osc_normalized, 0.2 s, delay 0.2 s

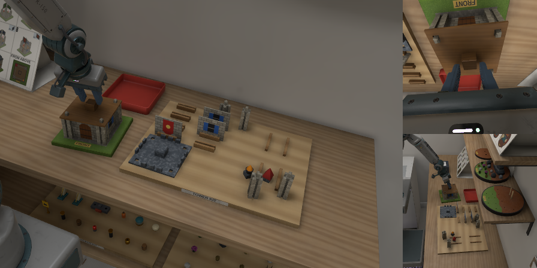R 516 74 119, 38 6 -92, -16 99 0, 35. Camera -165 -442 685, 75 22 -63, 35 -93 9

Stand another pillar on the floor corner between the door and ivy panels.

[0.106, -0.202, 0.062, 0.000, 0.022, -0.012, 0.36]
